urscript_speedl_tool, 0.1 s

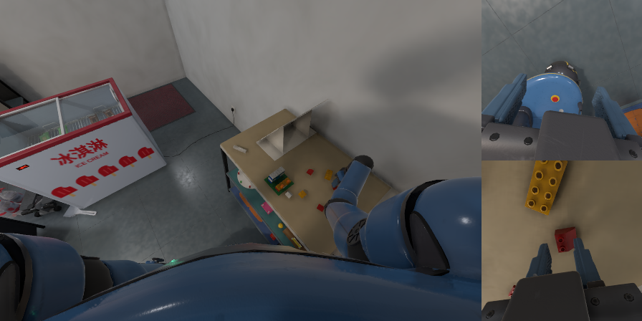R 550 836 383, 0 100 0, 100 0 6, 34. L -459 1080 -31, 0 100 0, 6 0 100, 94. Base. Camera 1732, 0 84 55, 100 0 0

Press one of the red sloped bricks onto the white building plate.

speedl(in_tool([0.006, -0.001, 0.036, 0.00, 0.00, 0.00]), a=5) # right
rq_move(218) # right
speedl(in_tool([0.000, 0.000, 0.000, 0.00, 0.00, 0.00]), a=5) # left
rq_move(0) # left
set_base([0.000, 0.000, 0.00])
